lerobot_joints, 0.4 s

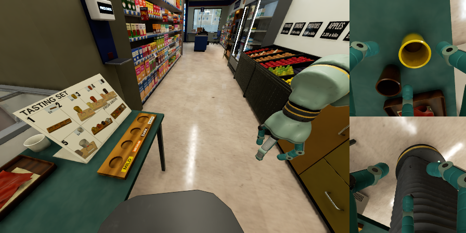R joints 115 73 -87 133 -114 130 21, 311 -328 199, 0 0 -100, -100 9 0, 60, tips 0 -38 147, 33 19 147, -33 19 146. L joints 86 119 -76 41 -138 120 -33, -87 831 116, 0 2 -100, 6 100 2, 86, tips 0 51 147, 44 -26 147, -44 -26 146. Torso joints 255. Base. Head -5 38. Camera 107 -6 523, 78 -7 -62, -9 -100 0
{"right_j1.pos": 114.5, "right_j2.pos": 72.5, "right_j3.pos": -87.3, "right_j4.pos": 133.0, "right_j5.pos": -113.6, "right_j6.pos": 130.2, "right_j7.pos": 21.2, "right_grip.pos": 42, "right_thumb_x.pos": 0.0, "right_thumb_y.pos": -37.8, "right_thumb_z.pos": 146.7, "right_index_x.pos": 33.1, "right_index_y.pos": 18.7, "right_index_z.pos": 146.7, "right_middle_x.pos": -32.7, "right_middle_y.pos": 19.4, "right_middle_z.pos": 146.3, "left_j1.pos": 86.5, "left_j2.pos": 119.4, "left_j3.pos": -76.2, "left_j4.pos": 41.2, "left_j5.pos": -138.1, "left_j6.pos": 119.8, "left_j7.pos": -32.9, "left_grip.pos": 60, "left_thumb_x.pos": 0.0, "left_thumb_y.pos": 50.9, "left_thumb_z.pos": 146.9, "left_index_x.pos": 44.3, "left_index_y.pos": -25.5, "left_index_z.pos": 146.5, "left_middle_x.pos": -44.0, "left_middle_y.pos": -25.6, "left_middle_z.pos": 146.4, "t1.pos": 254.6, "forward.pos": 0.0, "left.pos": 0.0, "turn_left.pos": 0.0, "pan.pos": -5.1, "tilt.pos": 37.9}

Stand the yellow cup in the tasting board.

{"right_j1.pos": 114.5, "right_j2.pos": 72.6, "right_j3.pos": -87.3, "right_j4.pos": 133.0, "right_j5.pos": -113.6, "right_j6.pos": 130.2, "right_j7.pos": 21.2, "right_grip.pos": 42, "right_thumb_x.pos": 0.0, "right_thumb_y.pos": -37.1, "right_thumb_z.pos": 146.6, "right_index_x.pos": 33.1, "right_index_y.pos": 18.8, "right_index_z.pos": 146.7, "right_middle_x.pos": -33.1, "right_middle_y.pos": 19.5, "right_middle_z.pos": 146.4, "left_j1.pos": 97.7, "left_j2.pos": 117.4, "left_j3.pos": -86.5, "left_j4.pos": 40.4, "left_j5.pos": -137.8, "left_j6.pos": 113.3, "left_j7.pos": -28.4, "left_grip.pos": 50, "left_thumb_x.pos": 0.0, "left_thumb_y.pos": 42.1, "left_thumb_z.pos": 146.9, "left_index_x.pos": 37.4, "left_index_y.pos": -21.9, "left_index_z.pos": 146.5, "left_middle_x.pos": -37.1, "left_middle_y.pos": -21.5, "left_middle_z.pos": 146.4, "t1.pos": 254.5, "forward.pos": 0.0, "left.pos": 0.0, "turn_left.pos": 0.0, "pan.pos": -5.1, "tilt.pos": 37.9}
